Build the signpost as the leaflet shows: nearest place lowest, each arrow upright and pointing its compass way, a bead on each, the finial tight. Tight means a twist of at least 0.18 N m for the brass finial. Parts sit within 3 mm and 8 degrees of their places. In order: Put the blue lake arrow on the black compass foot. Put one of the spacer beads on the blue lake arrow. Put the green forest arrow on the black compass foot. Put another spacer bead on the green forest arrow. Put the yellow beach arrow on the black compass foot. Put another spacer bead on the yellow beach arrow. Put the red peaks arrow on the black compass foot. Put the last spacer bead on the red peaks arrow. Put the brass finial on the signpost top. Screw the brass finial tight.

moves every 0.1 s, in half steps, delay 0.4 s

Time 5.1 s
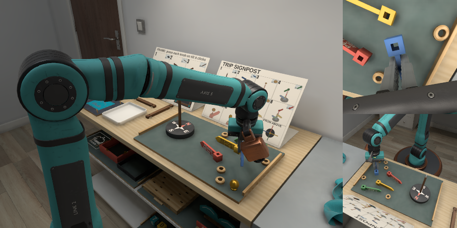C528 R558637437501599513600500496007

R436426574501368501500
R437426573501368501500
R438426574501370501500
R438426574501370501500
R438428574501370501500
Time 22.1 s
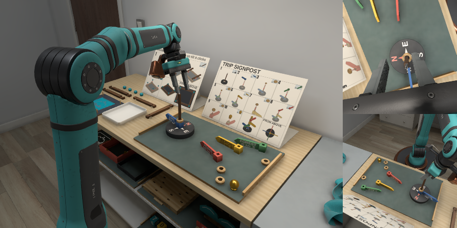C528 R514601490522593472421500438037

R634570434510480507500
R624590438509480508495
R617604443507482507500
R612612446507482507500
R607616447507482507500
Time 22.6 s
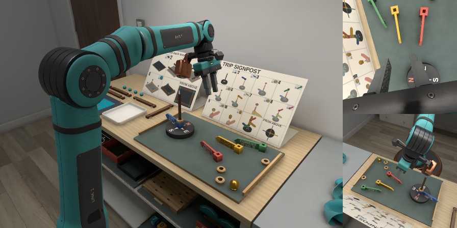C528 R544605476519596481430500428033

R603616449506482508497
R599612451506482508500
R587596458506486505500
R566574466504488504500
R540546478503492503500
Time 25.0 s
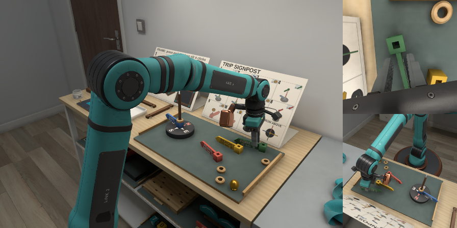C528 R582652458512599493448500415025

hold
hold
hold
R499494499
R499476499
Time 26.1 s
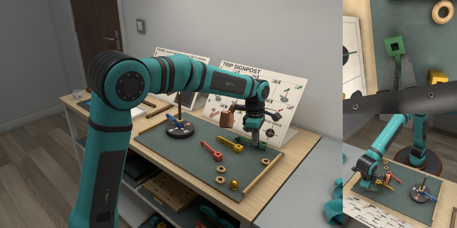C528 R582648458512599493449500414007

R444354524500460500500
R431364529500458500500
R415376535500456500500
R394402543500454500500
R376426550500454500500
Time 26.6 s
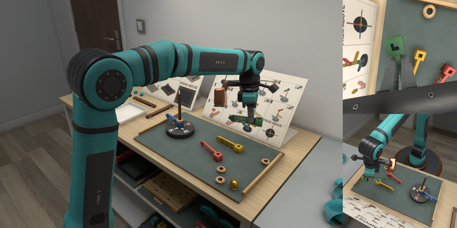C528 R573619462513599496471500404007

R363458555501454501500
R357478558501456501500
R353494559501458501500
R353502559501460501500
R352506558500460503500
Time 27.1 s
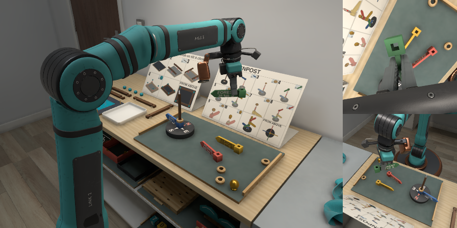C528 R555597470515599500501500400007

R353510556500460503500
R360510555500462503500
R373512550501466501500
R399510540501474501500
R426508529501480501500
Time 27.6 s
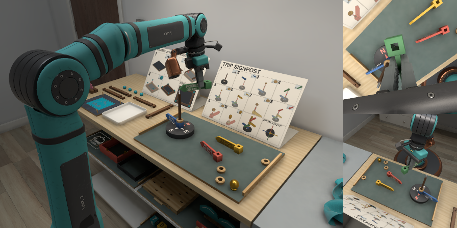C528 R520596484514599504535499406007

R458504515
hold
hold
hold
hold
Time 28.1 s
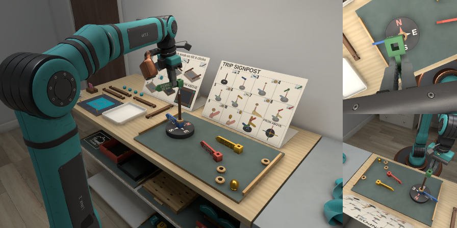C528 R497598494512599507554499416007

hold
R501498496
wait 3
R509498484
R518500473500498500500
R519504468
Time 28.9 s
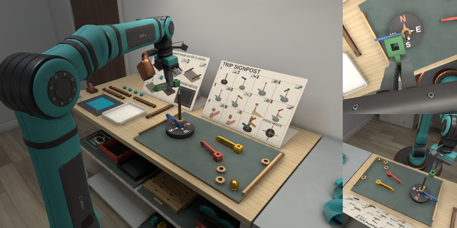C528 R496598494512599508555500416007

R515508476
R508518486
R504528493
R500530497
R499526499
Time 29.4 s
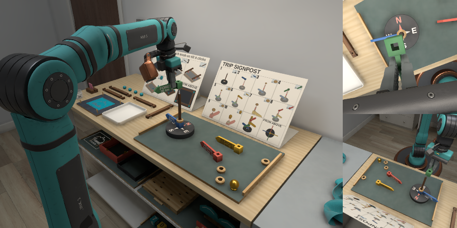C528 R499599490511599508556500417007

R500522497
R500518497
R500510497
hold
hold
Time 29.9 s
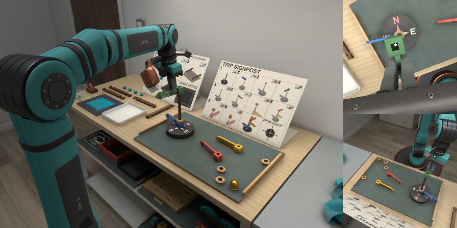C528 R500605489512599507556500417007

hold
R500514497
R500532497
R500556497
R500570497
R497578497
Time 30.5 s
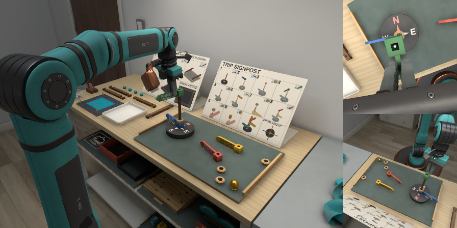C528 R500607489512599508556500417007

R499580499
R500580497
R500576497
R498562496
R500546497
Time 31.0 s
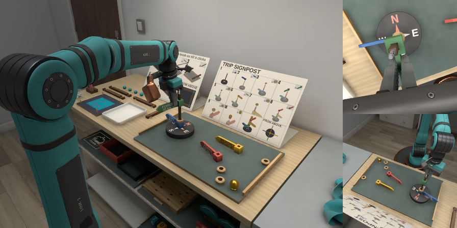C528 R500622489512599507556500417007

R498524496
hold
hold
R500498497
hold
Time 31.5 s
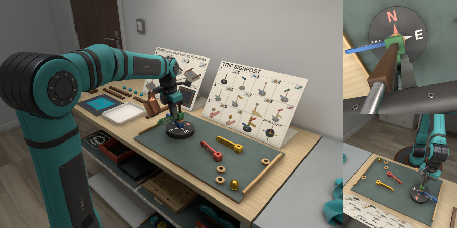C528 R500636489512599508556500417007

R500498497500500500517
hold
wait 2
R499494499
R499472499
R503448491500500500503
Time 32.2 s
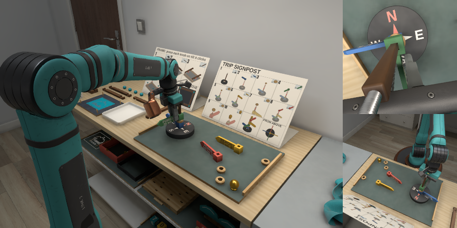C528 R500636489512599508556500417024

R519440457503506497500
R540452417504510496503
R557484378505516491500
R567512359507518490503
R569530351505520489500
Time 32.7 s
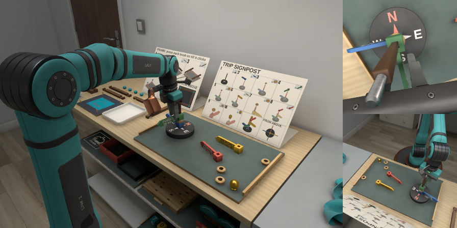C528 R500630488512599508555500417027

R571536349505520489504
R571538349504520487500
R572538348504520487503
R571538347503520489500
R571538347503520489503
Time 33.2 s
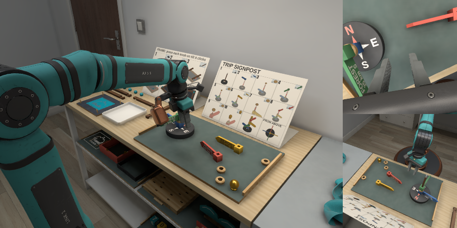C528 R514631459519598510544501410037

R568538352503520489500
R564534362501518487500
R551526388500516489500
R537518417498512493500
R520510453
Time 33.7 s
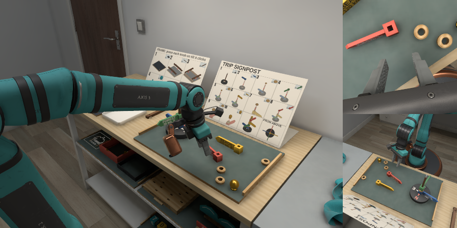C528 R530640427528595511531501405043

R509506479
hold
hold
hold
hold
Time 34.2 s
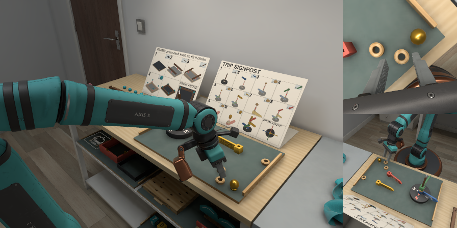C528 R538644410533594509524500403043

hold
R499498501501500499500
hold
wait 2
R497520500
R497540500
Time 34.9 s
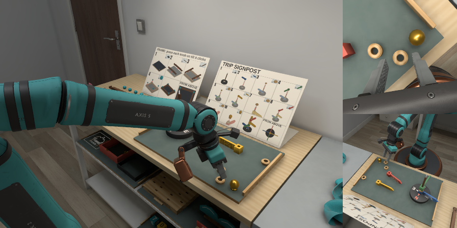C528 R538644410534594509524500403043

R497554500
R499548499
R497532497
hold
hold
hold
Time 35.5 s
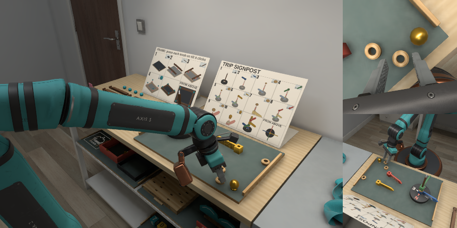C528 R538651411534594508524500403043

R499498499500500500477
hold
hold
hold
R499494501
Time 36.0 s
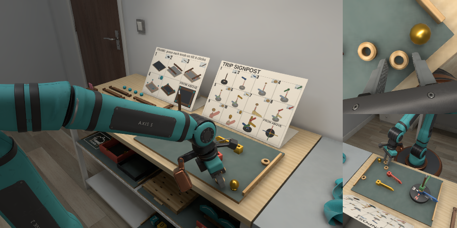C528 R537654410534594509524500403038

R499474501
R496448507
R483422536
R465408572500498500500
R451404602
R444404615500496500500
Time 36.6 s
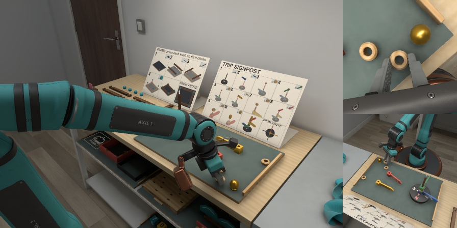C528 R537651411534594509524500403029

R443404622500496500500
R441402623
R441402623501496501500
R440404625501494501500
R440406625
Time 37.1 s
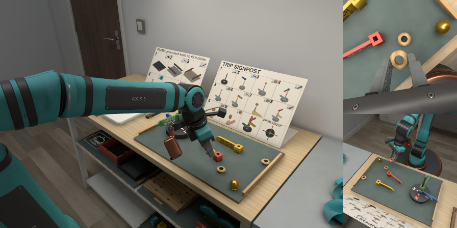C528 R528631431534594508525499403029

R440410628
R439420632503496500500
R435434636
R435450636503494500500
R437464631
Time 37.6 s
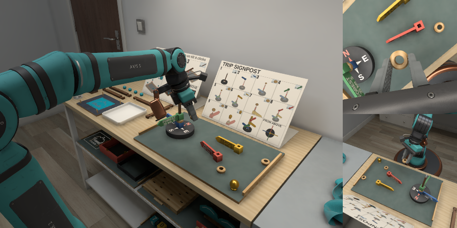C528 R516610458534594509527499404029

R448480608
R461490579
R479496543500498500500
R491496519
hold
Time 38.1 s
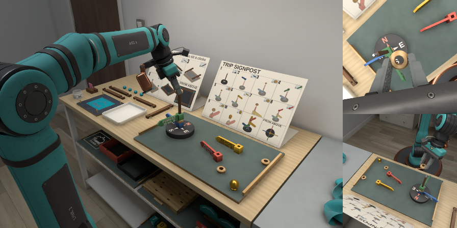C528 R502600486534594510529500404029

hold
hold
hold
hold
R501498496
hold
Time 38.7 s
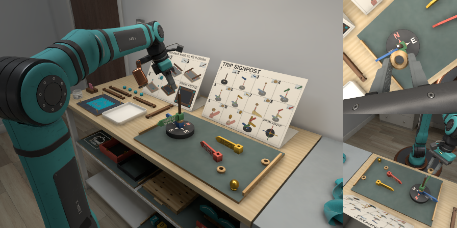C528 R500600492534594510530500405029

hold
R501496496
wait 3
R511500503
R524502506
R530506509501500501500
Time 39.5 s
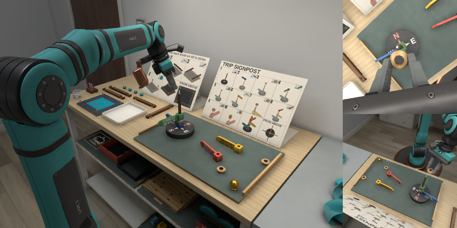C528 R500599491534594510530500405029

R524510506
R514518502
R506526500
R501528499
R499526499
R497522497
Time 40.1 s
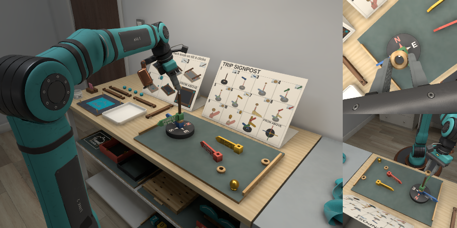C528 R505601493533594511530500405029

R498518496
R500512497
R500504497
hold
hold
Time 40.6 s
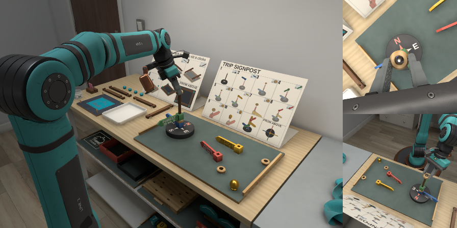C528 R505607493533594511530500405029

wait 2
R500514497
R500532497
R500558497
R500570497
R499578499
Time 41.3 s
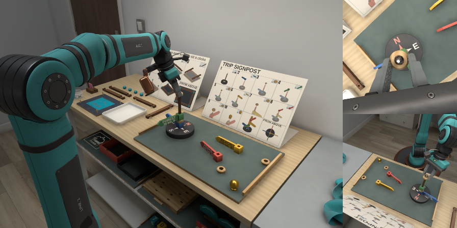C528 R505609493533594511530500405029

R499576499
R497564497
R498548496
R498524496
hold
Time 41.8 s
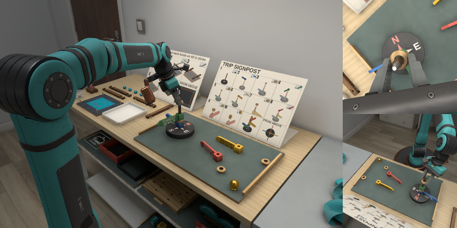C528 R505622493533594511530500405029

hold
hold
R500498497500500500515
hold
hold
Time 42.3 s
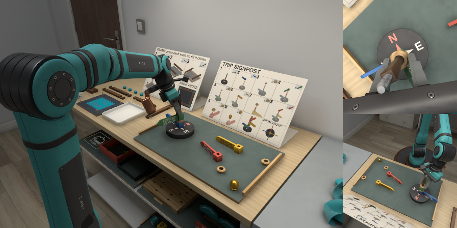C528 R505630493533594511530500405029

hold
R499494499
R499474499
R499448499
R500408497
R498380496
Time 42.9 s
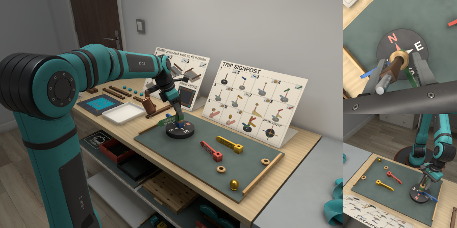C528 R505631493533594511530500405044

R487358493
R480358486500502500496
R500388462499516501500
R538428437497532506496
R586468424497546509500
